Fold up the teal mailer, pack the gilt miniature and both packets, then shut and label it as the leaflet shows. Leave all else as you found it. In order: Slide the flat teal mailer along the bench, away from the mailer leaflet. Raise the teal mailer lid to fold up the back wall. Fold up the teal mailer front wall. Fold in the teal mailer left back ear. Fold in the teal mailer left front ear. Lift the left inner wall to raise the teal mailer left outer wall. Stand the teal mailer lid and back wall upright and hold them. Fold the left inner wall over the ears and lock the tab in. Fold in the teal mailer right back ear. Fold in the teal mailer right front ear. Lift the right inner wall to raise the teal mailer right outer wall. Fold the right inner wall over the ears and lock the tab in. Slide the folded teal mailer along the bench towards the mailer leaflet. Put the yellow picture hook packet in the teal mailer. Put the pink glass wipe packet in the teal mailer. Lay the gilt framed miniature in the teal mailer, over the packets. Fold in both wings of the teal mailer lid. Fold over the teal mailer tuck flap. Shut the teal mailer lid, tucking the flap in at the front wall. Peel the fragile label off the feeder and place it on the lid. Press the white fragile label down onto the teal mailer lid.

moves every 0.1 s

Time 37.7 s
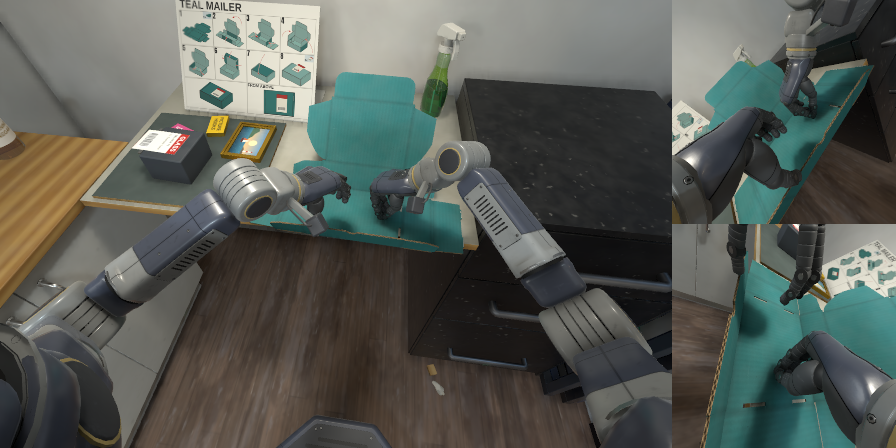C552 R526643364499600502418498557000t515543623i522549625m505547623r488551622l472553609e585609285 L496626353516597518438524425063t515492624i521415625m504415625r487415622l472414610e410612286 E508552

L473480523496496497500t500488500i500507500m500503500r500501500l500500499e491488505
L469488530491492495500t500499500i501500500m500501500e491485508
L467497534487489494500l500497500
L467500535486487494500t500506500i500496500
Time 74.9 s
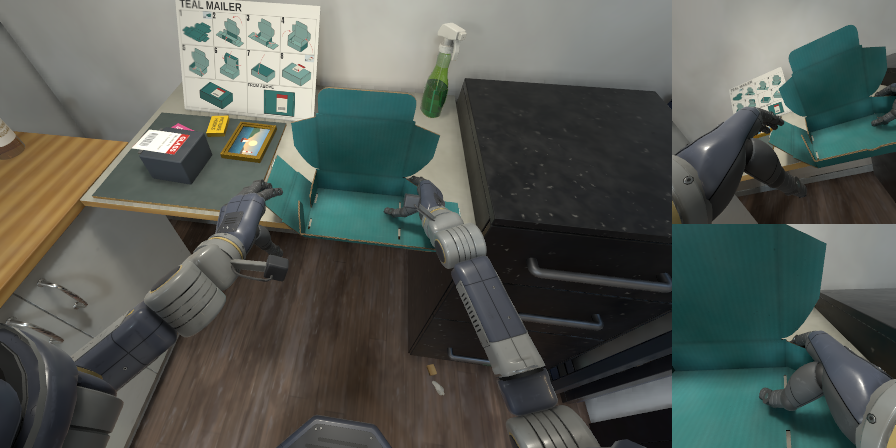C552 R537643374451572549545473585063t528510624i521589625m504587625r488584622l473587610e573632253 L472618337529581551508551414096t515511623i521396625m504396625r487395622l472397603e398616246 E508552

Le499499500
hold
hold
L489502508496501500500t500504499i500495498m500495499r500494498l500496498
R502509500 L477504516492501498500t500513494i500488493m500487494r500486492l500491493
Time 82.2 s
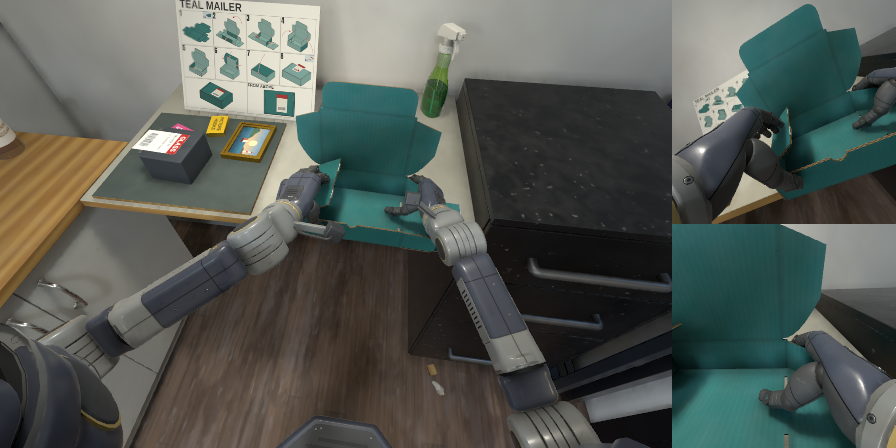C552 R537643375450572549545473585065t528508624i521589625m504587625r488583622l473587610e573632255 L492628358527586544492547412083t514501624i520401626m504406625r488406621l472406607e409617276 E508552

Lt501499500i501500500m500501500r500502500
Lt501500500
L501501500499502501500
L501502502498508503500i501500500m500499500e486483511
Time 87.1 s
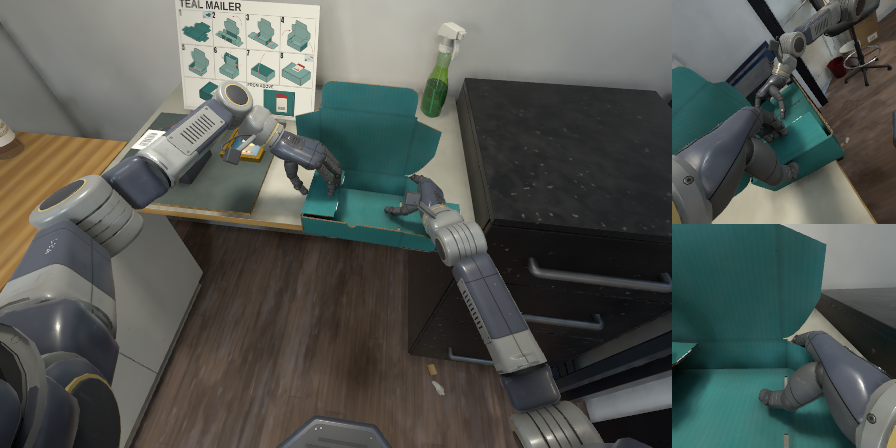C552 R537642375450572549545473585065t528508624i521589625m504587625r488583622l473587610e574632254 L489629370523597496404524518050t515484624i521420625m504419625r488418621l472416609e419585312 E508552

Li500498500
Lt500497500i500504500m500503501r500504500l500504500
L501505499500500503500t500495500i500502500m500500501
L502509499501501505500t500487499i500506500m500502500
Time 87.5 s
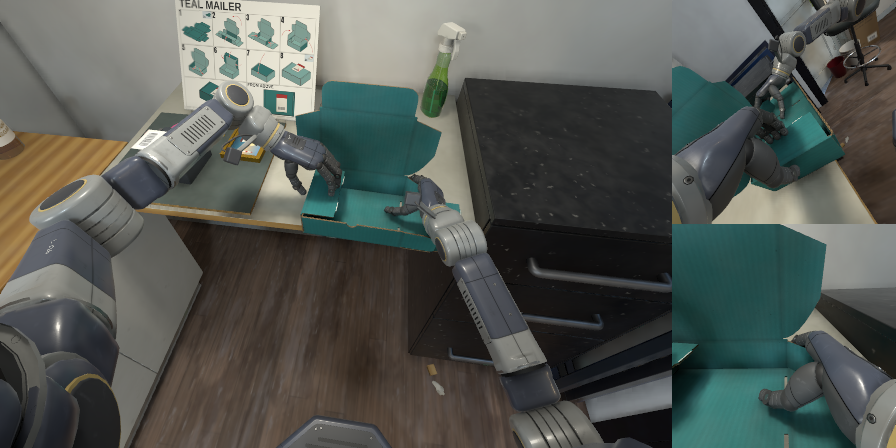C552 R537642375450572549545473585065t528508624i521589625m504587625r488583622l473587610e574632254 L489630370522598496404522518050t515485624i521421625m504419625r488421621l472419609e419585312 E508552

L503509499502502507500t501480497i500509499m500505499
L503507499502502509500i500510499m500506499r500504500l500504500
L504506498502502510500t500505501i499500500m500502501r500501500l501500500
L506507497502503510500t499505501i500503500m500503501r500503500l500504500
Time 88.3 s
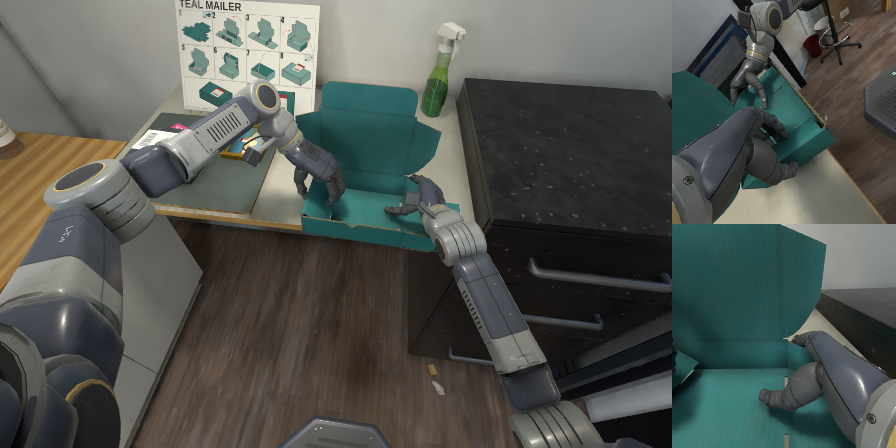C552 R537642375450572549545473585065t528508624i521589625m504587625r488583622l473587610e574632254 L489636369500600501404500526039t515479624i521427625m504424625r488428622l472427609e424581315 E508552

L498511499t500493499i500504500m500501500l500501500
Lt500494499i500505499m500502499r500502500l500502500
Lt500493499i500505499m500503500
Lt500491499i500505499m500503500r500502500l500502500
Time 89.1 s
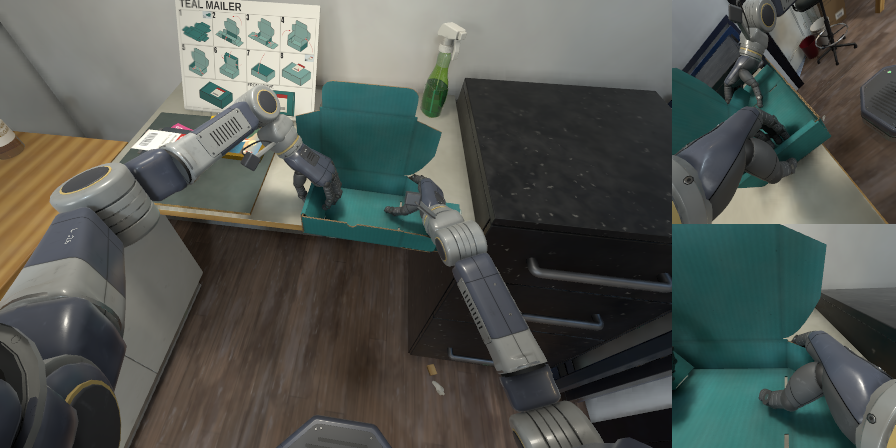C552 R537642375450572549545473585065t528508624i521589625m504587625r488583622l473587610e574632254 L488639369499600500404499528030t515475624i521431625m504429625r488432621l472430609e425582315 E508552

Lt501485496i500508498m500503499r500502500l500502500
Lt501484496i500508498m500503499
Lt501483496i500509498
Lt501483496m500502500r500501500
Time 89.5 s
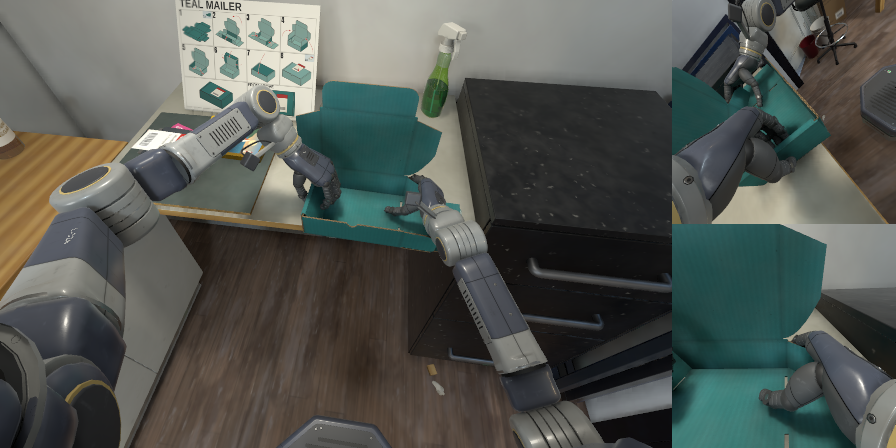C552 R537642375450572549545473585065t528508624i521589625m504587625r488583622l473587610e574632254 L488639369499600500404499528024t515473623i521434624m504432624r488434621l472432609e425582315 E508552

L501499499499501497500t501481495i500508498m500502500r500502500l501501500
L497499500498501493500t501480494i500508498m500503500l501502500
L493499501497502490500t502480494i500509498m500503500r500502500
L491498502497502490500t502481494i499512497m500503500r500502500l500502500
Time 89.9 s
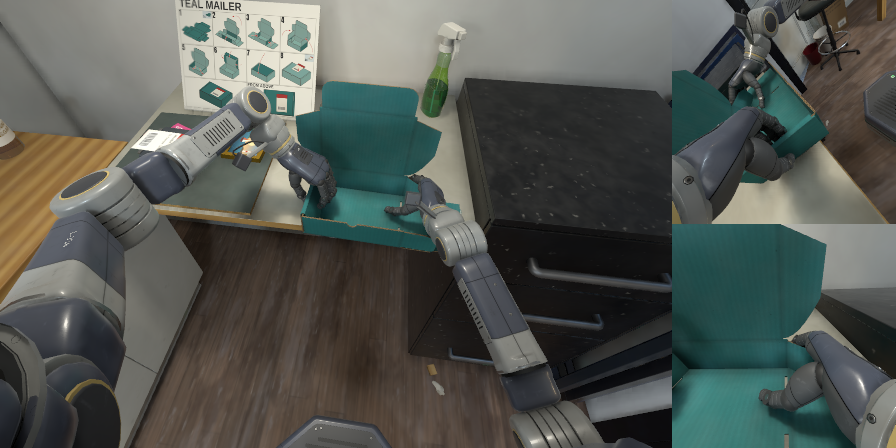C552 R537642375450572549545473585065t528508624i521589625m504587625r488583622l473587610e574632254 L486639370507600498405508529017t515467623i521434625m504435624r488436621l473434609e425584314 E508552

L493498502497501492500t502482494i499516495m500505499r500502500l500502500
Lt501482493i499520493m500508497r500503500l500503500
Lt501482493i499522493r500504499
Lt502481493m501509497r500505498l500502500
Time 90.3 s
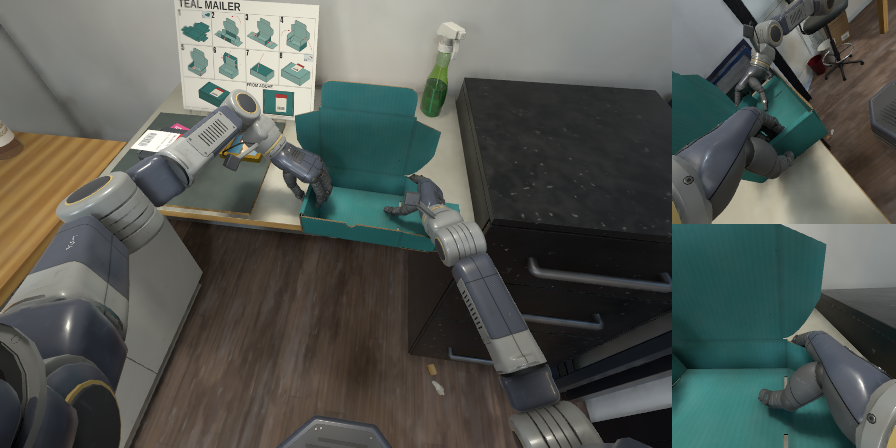C552 R537642375450571549545473585065t528508624i521589625m504587625r488583622l473587610e574632254 L484639370515599495406515530014t515464622i521434625m503435624r488437622l473437609e425585314 E508552

Lt502480492i500521492
Lt503478491i500521492r500503499l500501500
Lt503478491m500507497l500502500
hold
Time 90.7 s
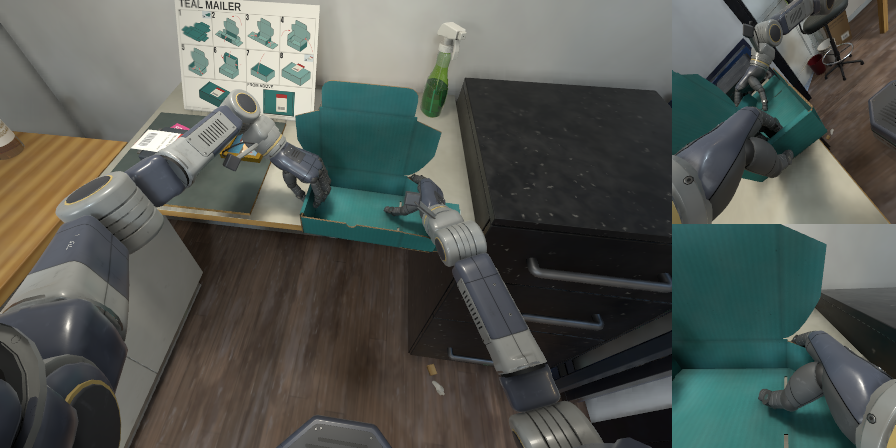C552 R537642375450571549545473585065t528508624i521589625m504587625r488583622l473587610e574632254 L484639370514599495406515530005t515460622i521441624m504440623r488441620l473438609e425585314 E508552

Li499516494m500504499l500502500
Li499517494r500501500
L500499499501500501500l500501500
L501499499502500504500t502480492i499518493m500505499l500501500e499493502
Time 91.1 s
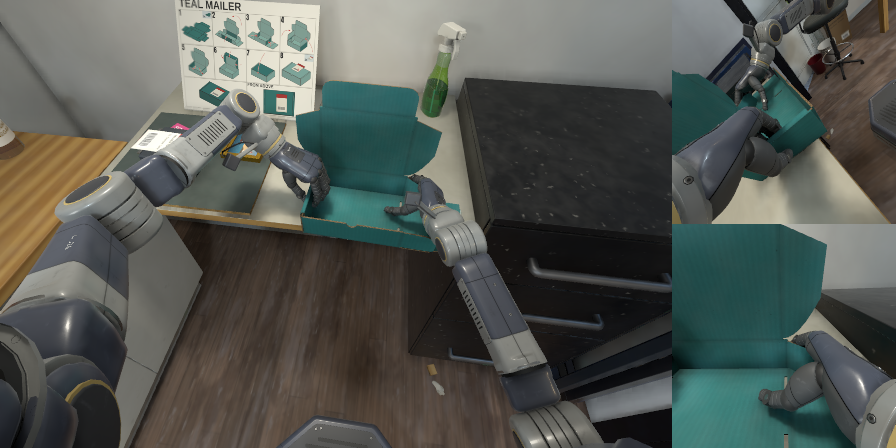C552 R537642375450571549545473585065t528508624i521589625m504587625r488583622l473587610e574632254 L484639370514599496406514530004t515460622i521441625m504441623r488442620l473440609e425585314 E508552

L501500499502500508500
L501501499503499510500t502478491m500505498r500501500l500502500
L502502498504499511500i498519492m500506497l500502500
L501503499503500511500
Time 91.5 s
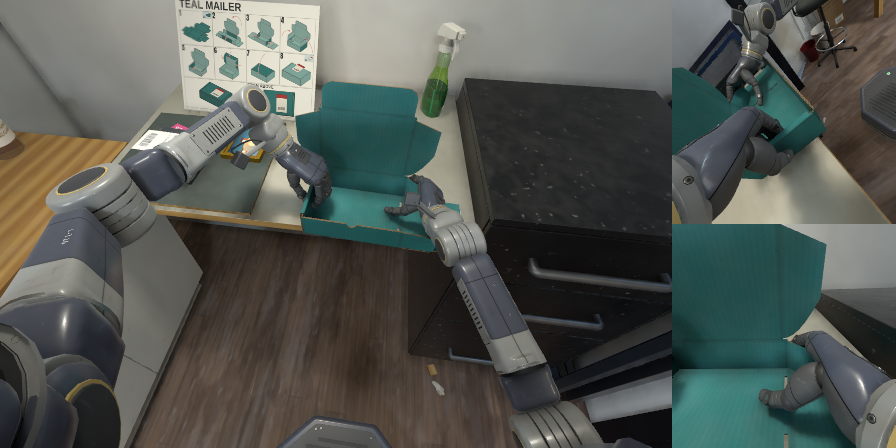C552 R537643375450571549545473585065t528508624i521589625m504587625r488583622l473587610e574632254 L484639370500600500404500529004t515461623i521441625m504442623r488443620l472442609e424582315 E508552

L501505499503500510500
L501509500503499509500t503477490r500501500
L500512500502499507500
L500512500501500504500
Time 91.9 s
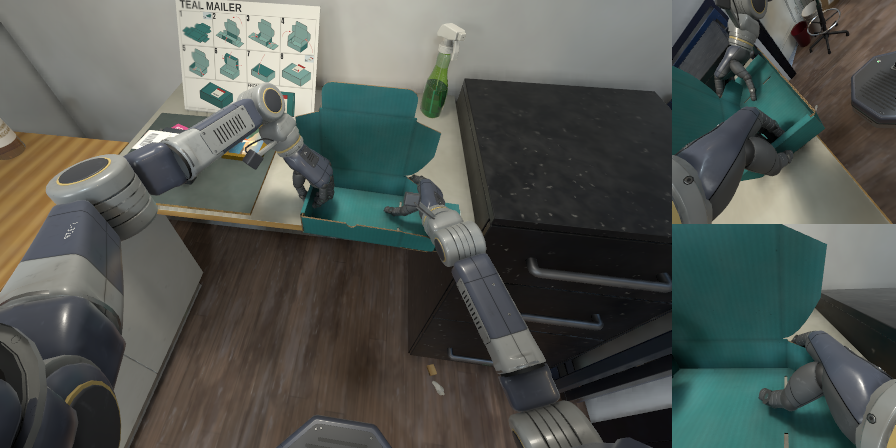C552 R537643376450571549545473585064t528509624i521589625m504587625r488583622l473587610e574632255 L485640371488599504405487528004t514461623i519442624m504443622r488443620l472443609e426579317 E508552

L499512500t504473488i501514495m501503500r500501500
hold
hold
Lt502479491i500511496m500503499
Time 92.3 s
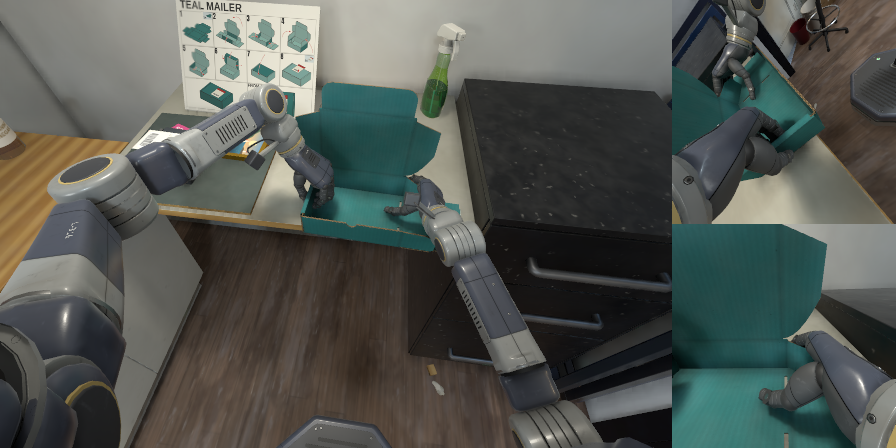C552 R537643376450571549545473585064t528509624i521589625m504587625r488583622l473587610e574632255 L485640371487599504405486528004t515461623i520442624m505443623r488444620l472443609e426579317 E508552

Lt500493498i500504499m500501500
Lt500501500i499500500m500500499r500499500l500499500
Lt500502500i500498500m500498500r500498500l500497500
Lt500503500i500497500m500497500r500496500l500496500
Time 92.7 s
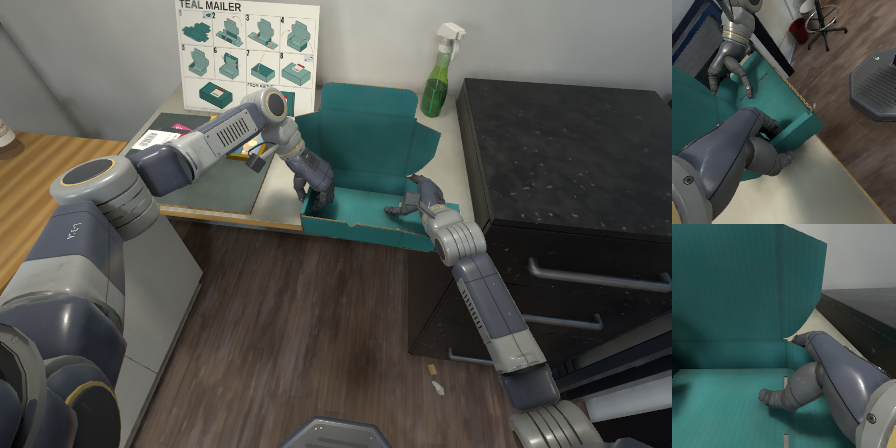C552 R537642375450571549545473585065t528508624i521589625m504587625r488583622l473587610e574632254 L485642370487599504405486528007t515463624i519440625m504442623r488443620l472442609e426580316 E508552

Lt500504500i500496500m500496500r500495500l500495500
Lt500515500i500486500m500486501r500487501l500489500
Lt500521501i501481501m500483502r500482501l500482500
Li502476500m500485502r500485501l500484500
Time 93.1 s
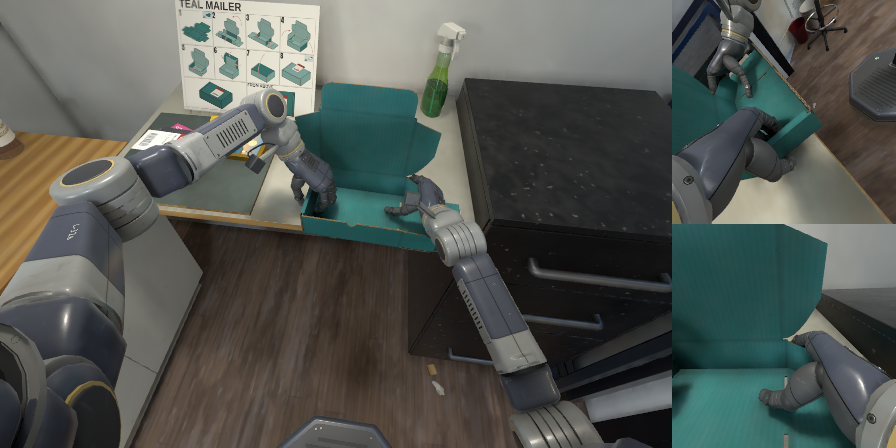C552 R537642375450572549545473585065t528508624i521589625m504587625r488583622l473587610e574632254 L484642370487599504405486528031t515476624i520431624m504429624r488430621l472430609e426580316 E508552

Li502476499m500491501r500489500l501489500
Lt500504500i502479499m500494501l500494500
Li502484499
Li501490500m499496500
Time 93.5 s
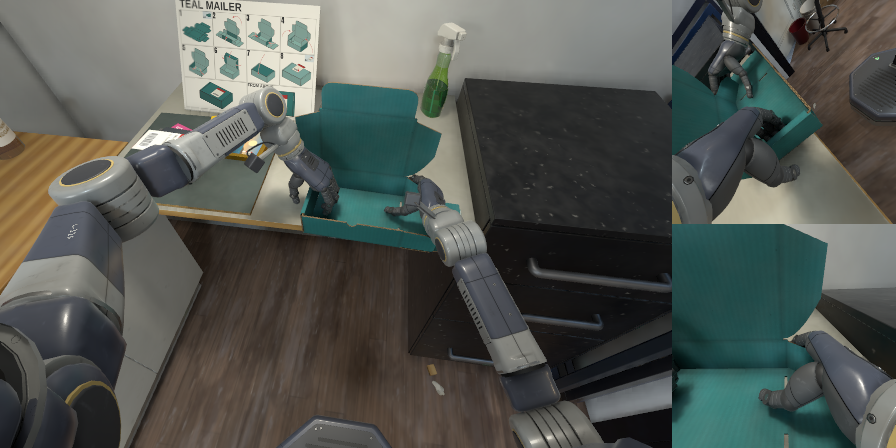C552 R537642375450572549545473585065t528508624i521589625m504587625r488583622l473587610e574632254 L484642370487599504405486528054t515486625i521412624m504421625r488420621l473418609e426580316 E508552

Li501494500
Li500497501
Li500499501
Li500501501
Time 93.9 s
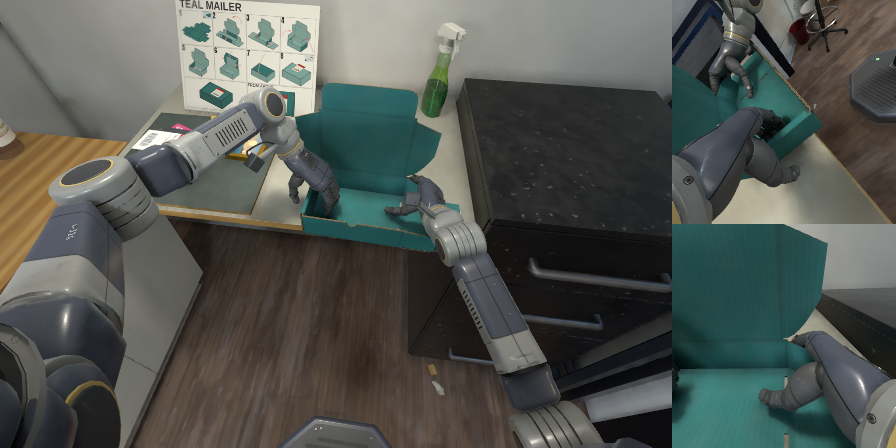C552 R537642375450572549545473585065t528508624i521589625m504587625r488583622l473587610e574632254 L484642370487599504405487528058t515487624i522410625m503418625r488419621l472417609e426580316 E508552

Li500502501m501501500
Li499503501m501502500
Li499504501
L501501498501497502500i499504500m500501500
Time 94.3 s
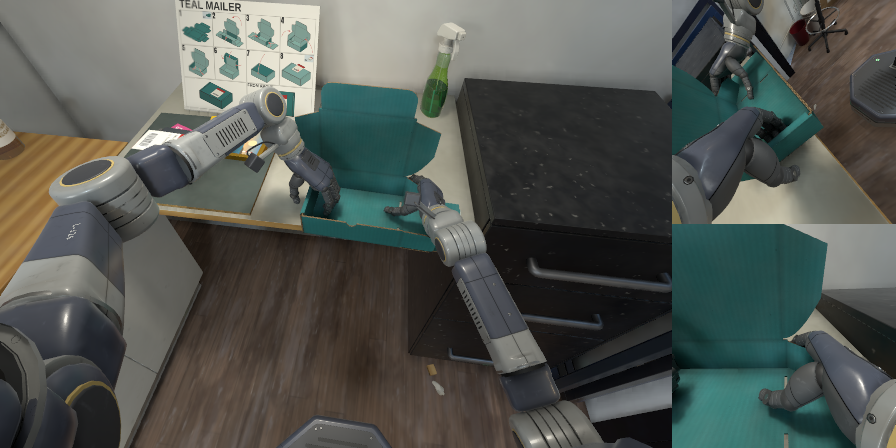C552 R537643375450571549545473585065t528508624i521589625m504587625r488583622l473587610e574632255 L485641370487599504405487528056t515487624i521413626m504419625r488419621l472417609e426580316 E508552

L503500496501495502500i499505500
L504499496500493501500i500505500
L505498495500492500500i500504500
L506498494500492500500e493497498
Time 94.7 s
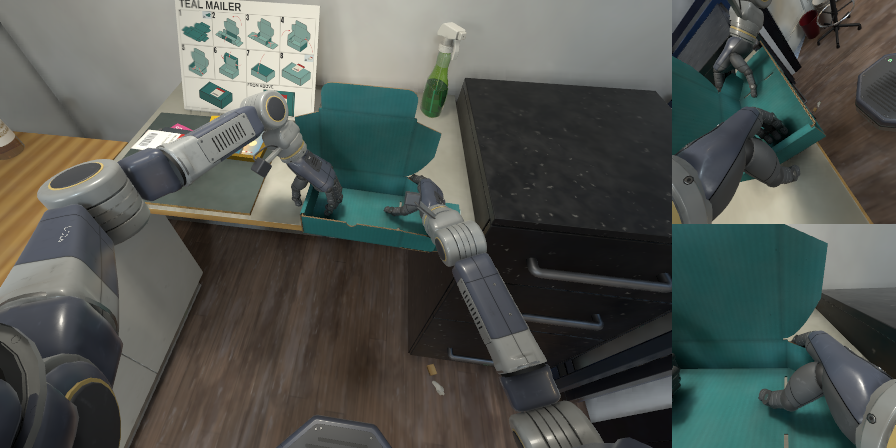C552 R537642375450572549545473585065t528508624i521589625m504587625r488583622l473587610e574632254 L486641368486599502403486517053t515487624i521418626m504419625r488419621l472417609e423580315 E508552

L505499494500492500500i500502500
L502502497
L499507499
L498509500
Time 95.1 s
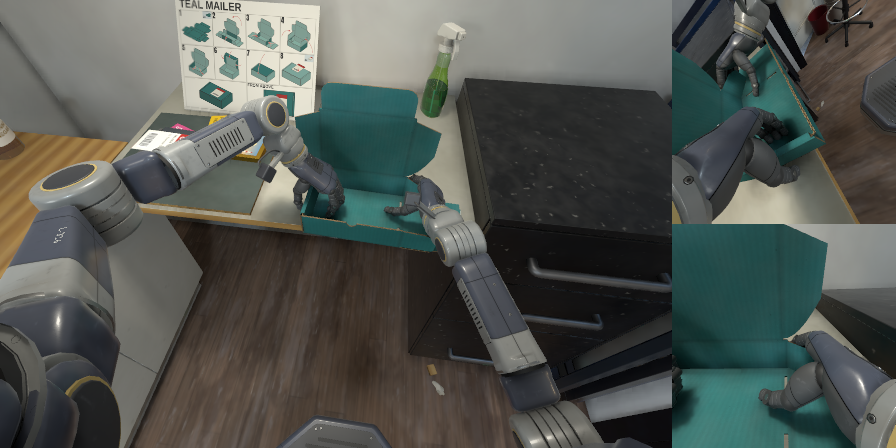C552 R537642375450572549545473585065t528508624i521589625m504587625r488583622l473587610e574632254 L487642367487599502402487512052t515487624i521420625m504419625r488419621l472417609e421580314 E508552

L497511500500500501500
L496512500i500499500
hold
hold
